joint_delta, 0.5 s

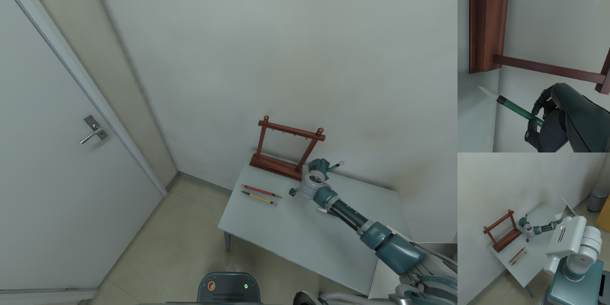R joints 13 55 -38 99 -23 -68 31, 533 -450 145, 14 -86 -50, 99 10 11, 2, tips 18 34 106, 19 56 108, 7 45 63, -10 43 56, -22 41 51. Torso joints 826. Base. Camera 131 -5 745, 66 1 -75, 1 -100 0

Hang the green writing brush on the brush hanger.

R498459409520230479515498t500506497i501494497m500501500r500500500l500500500 B500500500
